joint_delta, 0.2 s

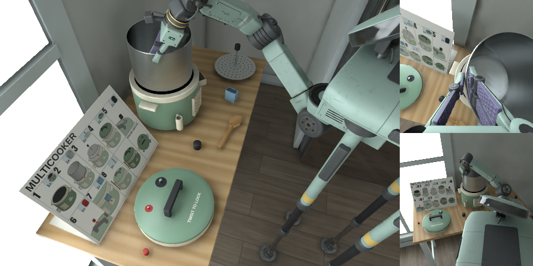R joints 11 121 -59 76 -86 105 27, 700 310 359, 43 23 -87, 68 -72 15, 8. Torso joints 618. Base. Camera 101 776 911, 41 -46 -79, -74 -67 0

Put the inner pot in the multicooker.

R511488491538495494513492 B500500500
